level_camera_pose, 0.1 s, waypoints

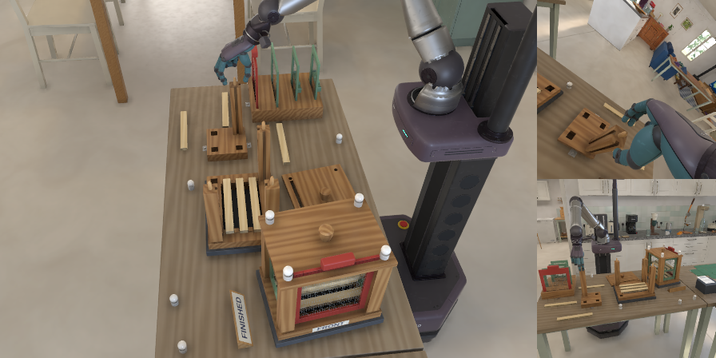R -103 854 1255, 0 100 0, -100 0 -10, 49, tips 15 15 125, 24 78 126, 7 79 126, -10 40 66, -21 39 60. Base. Camera 1915, 0 72 70, 100 0 0
R474713564500600500400500490049t500500500i500500500m500500500r500500500l500500500 B500500500

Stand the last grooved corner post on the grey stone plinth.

R474719564500600500401500490050t500499500i500501500 B499499500
